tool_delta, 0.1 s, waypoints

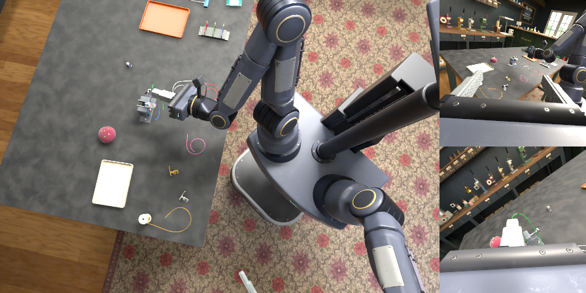R -190 800 329, -92 17 36, 40 44 80, 0. L 9 725 -205, -49 7 87, 86 -13 50, 110. Camera 960, 1 98 20, 100 -1 0

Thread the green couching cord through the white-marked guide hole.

R500499500502501500501 L500500501
